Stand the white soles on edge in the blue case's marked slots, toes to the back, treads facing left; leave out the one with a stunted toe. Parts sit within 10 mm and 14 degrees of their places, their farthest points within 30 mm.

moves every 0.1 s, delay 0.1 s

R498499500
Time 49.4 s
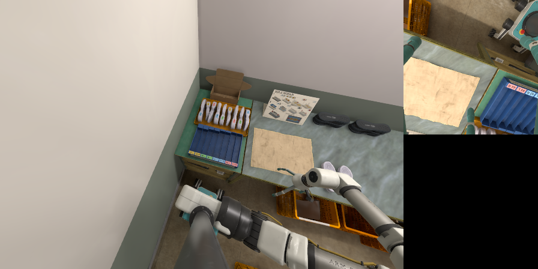C564 R626722270500600500409500541175t500404700i583548700m417548700e622599196

R499499500
R500499500
R502499500501501500500e505512489
R505500501502501500500e508521483
R508501502504502500500e511531477
R511502503504502500500e513538475
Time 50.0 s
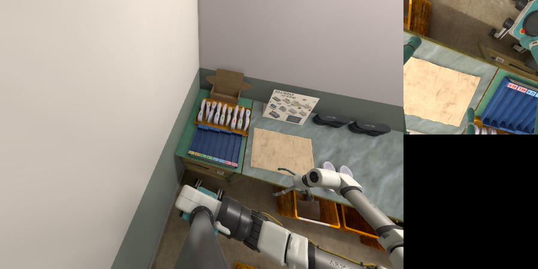C565 R628722270499600501409499542175t500404700i583548700m417548700e624604192

R512504507505502500500e516547475
R513506510505502500500e518556477
R512508515505502500500e520564483
R512509520505502500500e520568489
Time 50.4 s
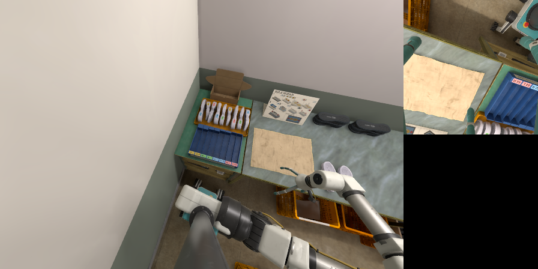C564 R632724273499600507410496544175t500404700i583548700m417548700e630621185

R510509527505501500500e520570497
R509509533504501499500e520571507
R506507539504500498500e520571519
R503504544504500498500
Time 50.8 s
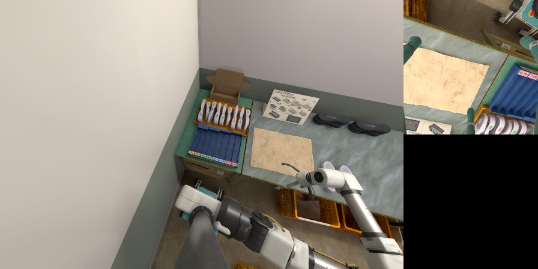C564 R636727282499599512411493545175t500404700i583548700m417548700e636644186

R500500549504499497500
R497497550503499496500e514548542
R495494550502498495500
R494490548502498495500
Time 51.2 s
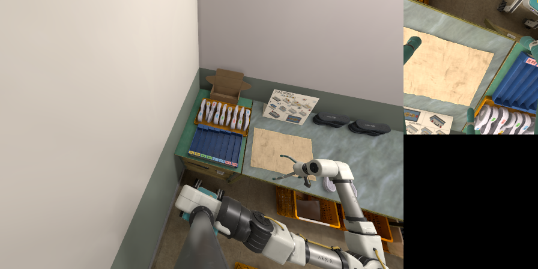C564 R636728297501599516410494544175t500404700i583548700m417548700e641662200

R493487545502498495500
R493487539502499496500e504517538
R493487531502499496500
R494489523501499496500
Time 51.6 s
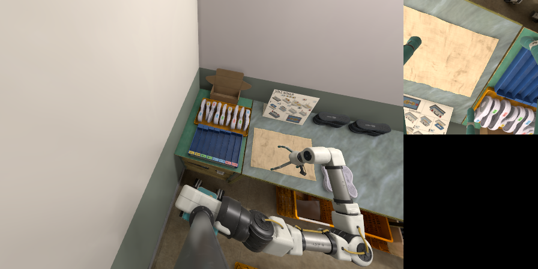C565 R635724311506598518409497542175t500404700i583548700m417548700e643670213

R495492514
R497495507
hold
hold
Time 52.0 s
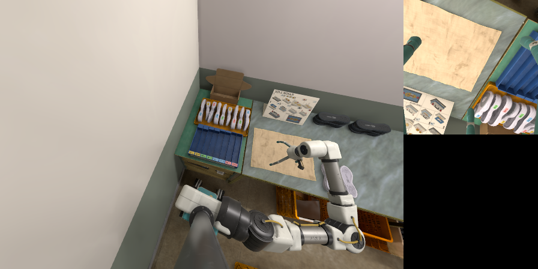C565 R635722316508598518409500541175t500404700i583548700m417548700e643671218

hold
hold
R498499500
R497498500
R496498500
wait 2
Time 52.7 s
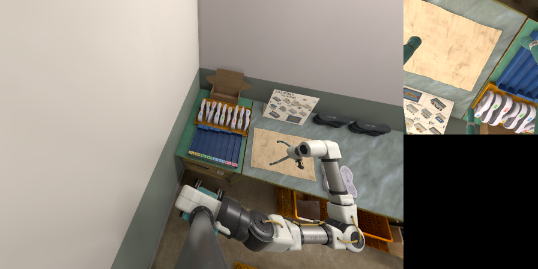C565 R634722317508598519409500541175t500404700i583548700m417548700e643671218

hold
hold
R498501499
R498506499e500508496
R498514499e499517497
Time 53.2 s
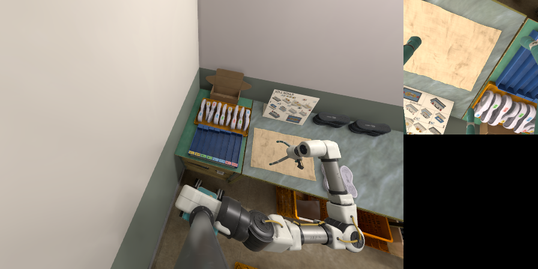C565 R634722317508598519409500541175t500404700i583548700m417548700e643671218

R498521499e499524497
R499527500e499527497
R498528500e500527496
R498529500e500530497
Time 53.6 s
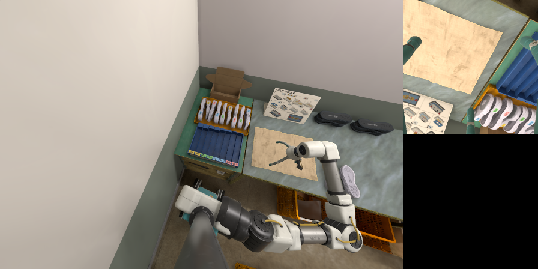C565 R634724316508598519409500541175t500404700i583548700m417548700e643673218

R498527499e500531497
R498527499e500531497
R499527500e500530497
R499526500e500528498
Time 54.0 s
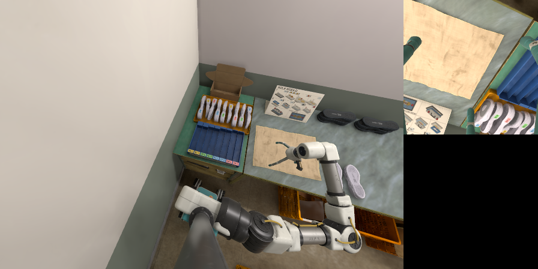C565 R633724315508598519409500541175t500404700i583548700m417548700e642674217

R499524500e500526498
R498521500e501524498
R498524500e501526498
R498526499e501528498
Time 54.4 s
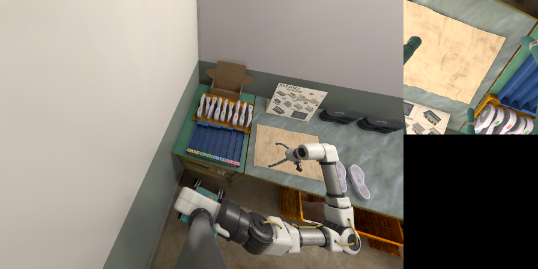C565 R633724313508598519409500541175t500404700i583548700m417548700e642674215

R499527499e501529498
R499528499e501529498
R499527500e501529498
R498525500e501527498
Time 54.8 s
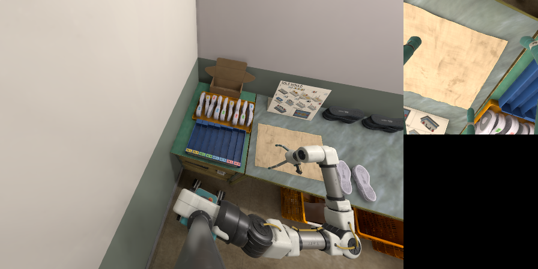C565 R631724310508598519409500541175t500404700i583548700m417548700e641675212

R498522500e502525498
R498520499e502525499
R498517499e502524499
R499511500e502519498
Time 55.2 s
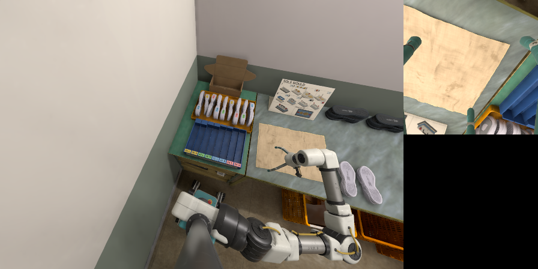C565 R629723305508598519409500541175t500404700i583548700m417548700e639675207

hold
hold
R498498499
R498499499
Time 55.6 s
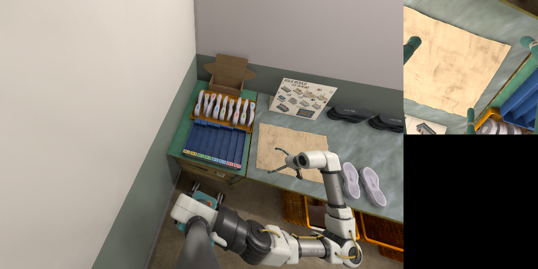C565 R628722303508598519409500541175t500404700i583548700m417548700e639675206

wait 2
R499499500
hold
R499498500e501504498
Re501507500
R498498500e502511501
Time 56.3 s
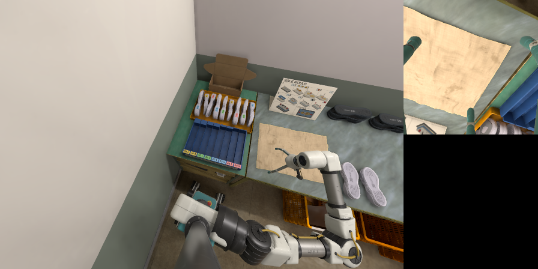C565 R628721303508598519409500541175t500404700i583548700m417548700e639674206

Re503513502
Re504516503
Re504518504
R499497499e504519505
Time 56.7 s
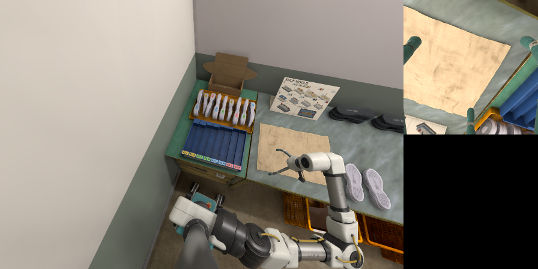C565 R626714298508598519409500541175t500404700i583548700m417548700e637673203

Re504519505
Re504519506
R498499500500500500500e504518506
Re505517506
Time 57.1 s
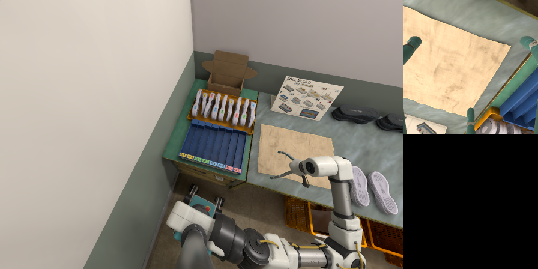C565 R623706291508598519409500541175t500404700i583548700m417548700e636672199

Re505519508
Re505520509
Re505521510
Re505520510
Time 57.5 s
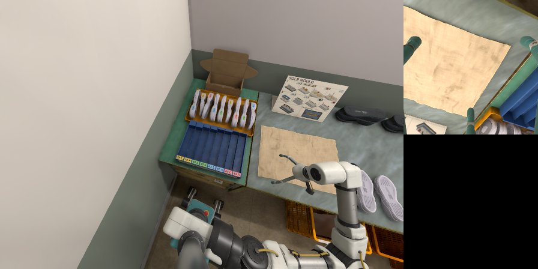C565 R619698283508598519409500541175t500404700i583548700m417548700e634669194

R498499499e505520510
R499500500e505519510
Re504515508
R499500500
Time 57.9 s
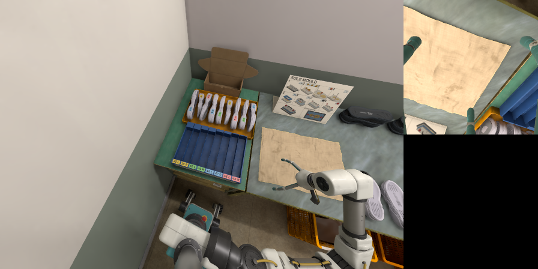C565 R615690274508598519409500541175t500404700i583548700m417548700e631667189

hold
hold
hold
hold
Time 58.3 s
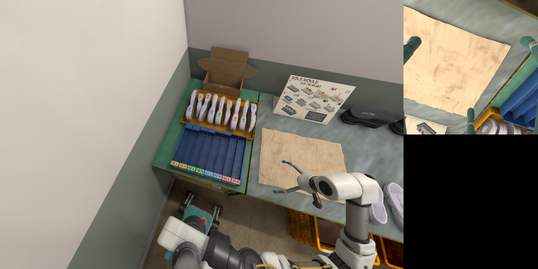C565 R615689272508598519409500541175t500404700i583548700m417548700e631667189

hold
hold
hold
B503507505
B510520514
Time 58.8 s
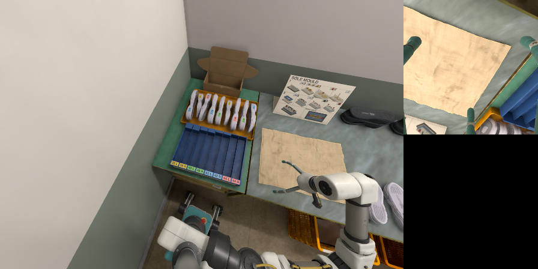C564 R614689273508598519409499541175t500404700i583548700m417548700e630667190

B517536524
B521547531
B523552534
B522549533
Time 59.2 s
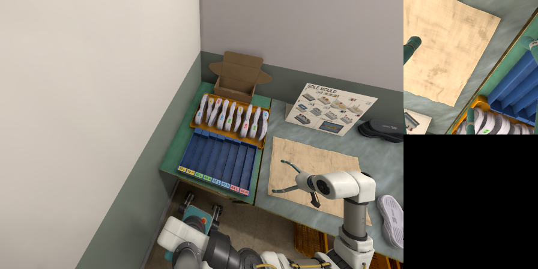C564 R612689274508598519409500541175t500404700i583548700m417548700e628667192

B519540528
B513525519
hold
hold
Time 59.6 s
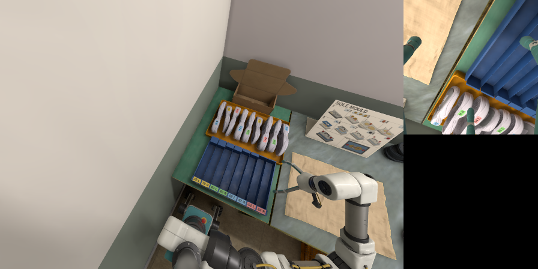C565 R617688271509598518409501541175t500404700i583548700m417548700e635666185

R505501495
hold
hold
hold
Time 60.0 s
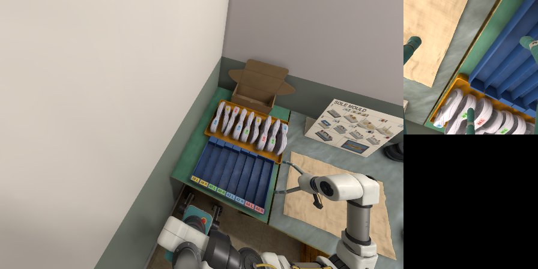C565 R615689272508598519409499541175t500404700i583548700m417548700e630667188

hold
hold
hold
hold
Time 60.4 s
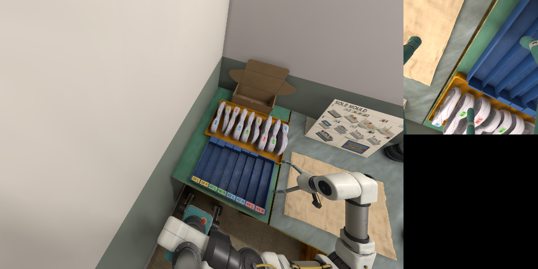C565 R614689272508598519409500541175t500404700i583548700m417548700e631667189

R499499501
R500498506t500506500i495497500m505497500
R503498515499500500500t500512500i490494500m510494500e501498512
R508498531498500500500t500512500i490494500m510494500e501494527
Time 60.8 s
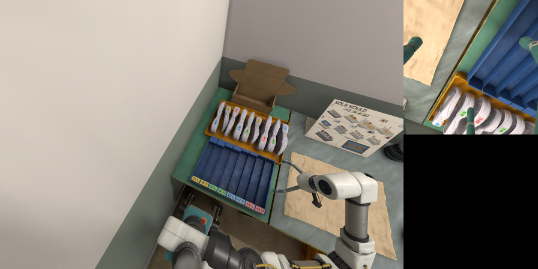C565 R615689274508598519409500541167t500410700i578545700m422545700e631667191

R512499546497499500500t500511500i491495500m509495500e500490542
R515499560496499500500t500511500i490495500m510495500e499488552
R517499567496499500500t500511500i490495500m510495500e496482557
R519498570496499499500t500511500i491495500m509495500e494474556
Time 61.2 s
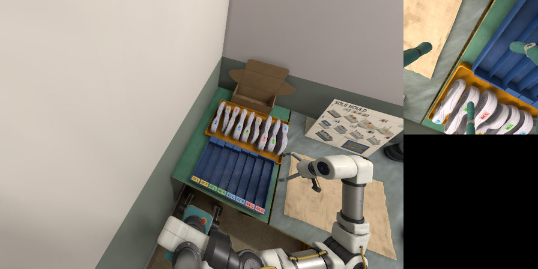C565 R619689291507599514409501540137t500426700i565538700m435538700e631663206

R519497571497499499500t500511500i491494500m509494500e491468555
R519498571497499499500t500511500i491494500m509494500e487463555
R520498571497500499500t500511500i490494500m510494500e482462557
R520498571497500499500t500511500i490494500m510494500e475466563
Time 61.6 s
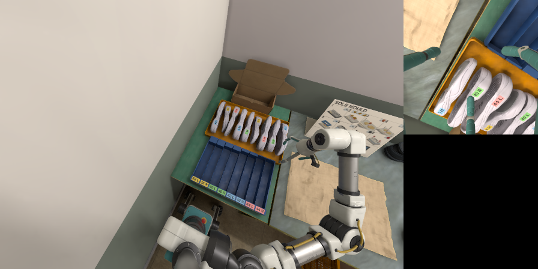C565 R626689313506599509408502539109t500440700i553531700m447531700e627652225

R520499570497500499500t500511500i490494500m510494500
R519506567497499499500t500511500i490494500m510494500
R516513560497499499500t500512500i490494500m510494500
R511517544t500512500i490494500m510494500
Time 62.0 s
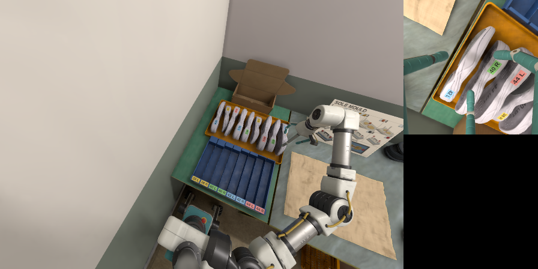C565 R633691335506600504408504539080t500455700i541523700m459523700e616644247

R507516528t500505500i490494500m510494500
R503511513t500505499i493496499m507496499
R501506504t500503500i498499500m502499500
Rt500503499i496498499m504498499
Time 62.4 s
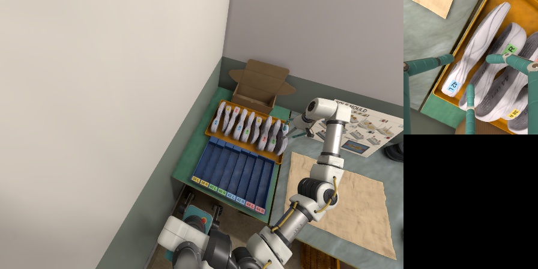C565 R636695342507600504408505538060t500463699i531518699m469518699e610644254

Rt500510498i487493497m513493497
Rt500503499i496498499m504498499
Rt500499501i503502501m497502501
hold
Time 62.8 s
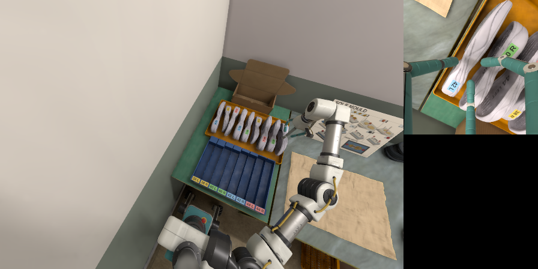C565 R636696342507600504408505538049t500467698i526515698m474515698e611644254

Rt500497501
R498498499
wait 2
R497504499
R497511499499499500500
R497520499
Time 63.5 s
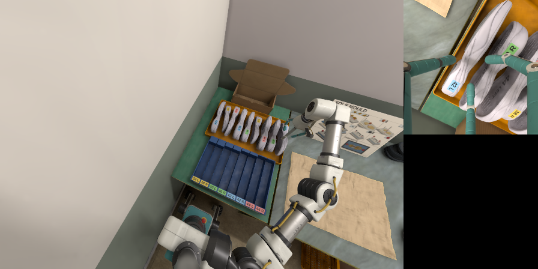C565 R635696342507600504408505538057t500465699i530517699m470517699e611645254

R498524499
R498523499
R498517499
R498510499
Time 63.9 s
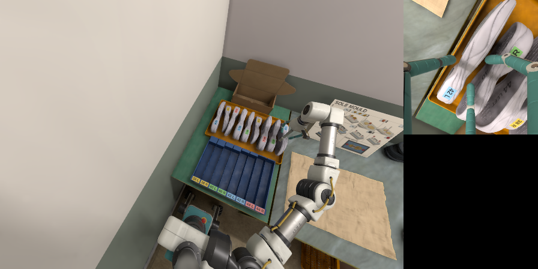C565 R635704342507600503407505537057t500465699i530517699m470517699e611649253

hold
hold
hold
R499500498t500503500i498499500m502499500
R500501498t500508500i493496500m507496500
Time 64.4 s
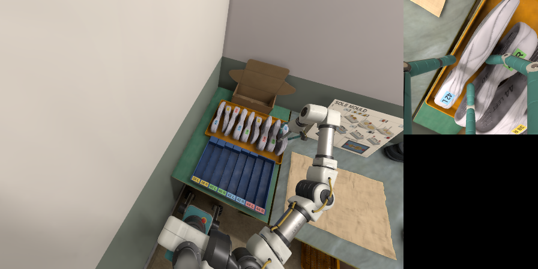C565 R635706342507600503407505537057t500465699i530517699m470517699e612650253

R501501498t500512500i490494500m510494500
R501501498t500512500i490494500m510494500
Rt500503499i497498499m504498499
Rt500508497i490494496m511493496
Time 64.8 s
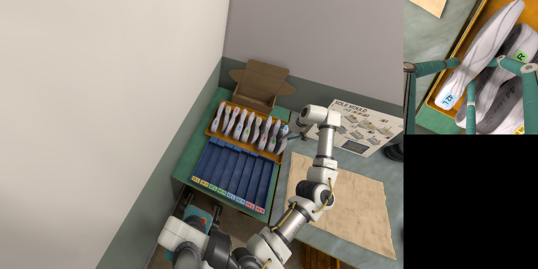C565 R636706342507600503407505537038t500474700i521513700m479514700e612650253

R499499499t500515494i482489492m519488492
Rt500517494i481488492m519487492
Rt500521494i483486494m516487494
Rt500520495i487487495m514487495
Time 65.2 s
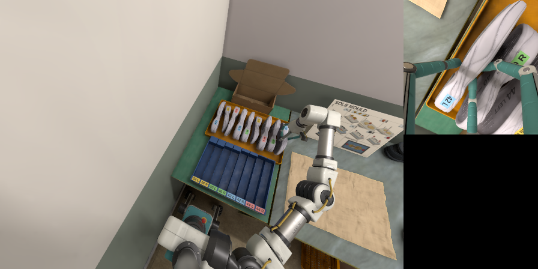C565 R636707342507600503407505537024t500475698i510511695m490511696e612650253

R498491499500500499500
R498483499500500498500
R497467499499500497500
R496452498499500496500
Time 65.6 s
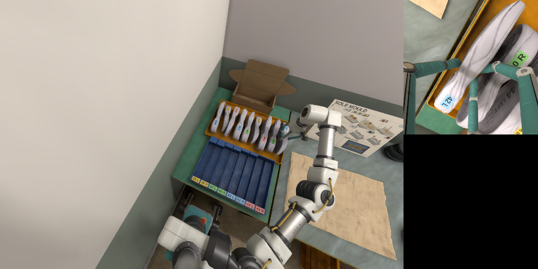C565 R636704342508600503407506537022t500475699i508511696m492511696e611648253

R494439493498500495500
R492434486
R486438476499499497500
R480447467500496498500
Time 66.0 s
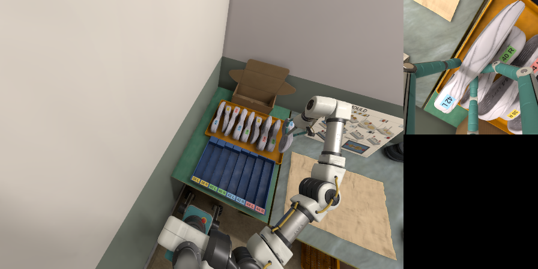C565 R635686339512599501408511537022t500475699i508511696m492511696e611638252

R470463460500486499500e523485464
R461478458499473499500e526486453
R452490459499456500500m509487495e525483449
R446497462499444501500e521488455
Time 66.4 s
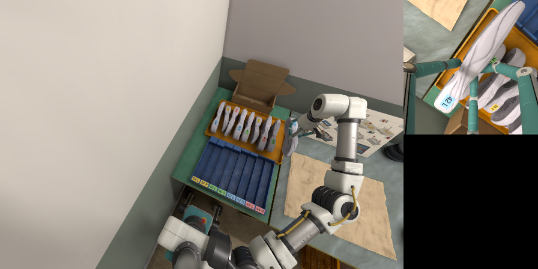C565 R626674327514599504403513520022t500475699i508511696m492511696e618632238

R444500465498436501500
R445500467499432501500
R446500470499431501500
R447499470499431501500
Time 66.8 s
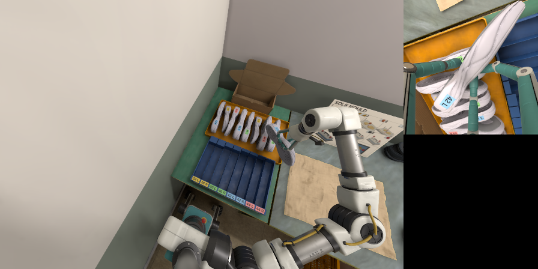C565 R608674317509599511413513453022t500475699i508511696m492511696e624632227

R447499470499432501500
R447499471499432500500e506509488
R448499471499432500500e504508493
R448498472500431500500e502507498
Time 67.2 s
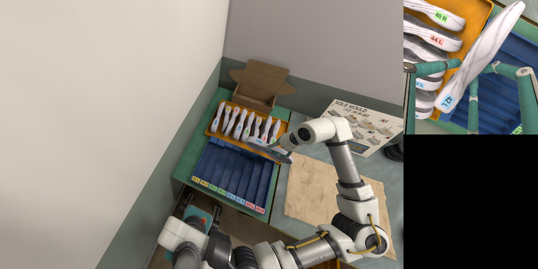C565 R591674308499599513470513406022t500475699i508511696m492511696e626635223

R448498472499431501500e501508502
R448498472499432501500
R448499473499433500500e497505512
R450499474500435500500m509486495e496497510
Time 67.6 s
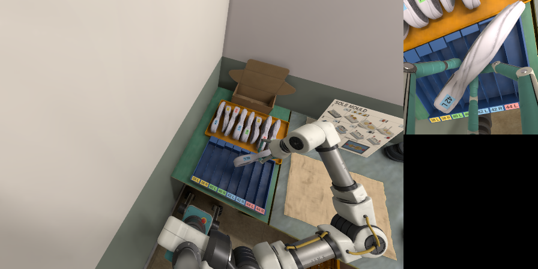C565 R574674299490599508544512411022t500475699i508511696m492511696e625637225

R456501478500443500500e495497512
R464503481500453501500e496500510
R475513487500469501500e498508508
R485525492499482501500e502514501
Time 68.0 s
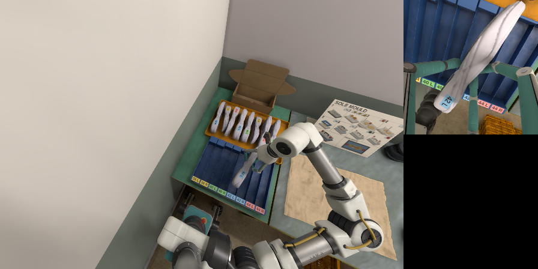C565 R560675291487599501588512453022t500475699i508511696m492511696e624636229

R493529496
R497526498500497500500
R498516499
hold
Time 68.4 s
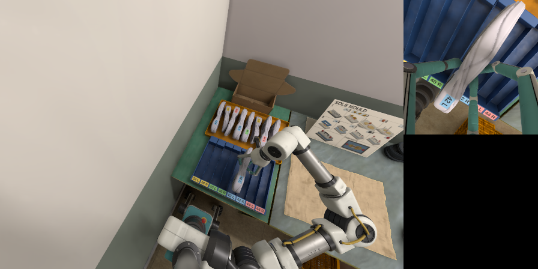C565 R558684290487599500592512463022t500475699i508511696m492511696e625640229

R499501500500500500500
hold
hold
hold
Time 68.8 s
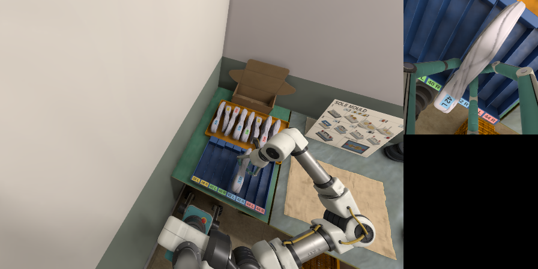C565 R558685290487599500592512463022t500475699i508511696m492511696e625640229

R498499499
R498500499i491487495m508485494
R498504499501499499500
R498510499
R498520499502499498500
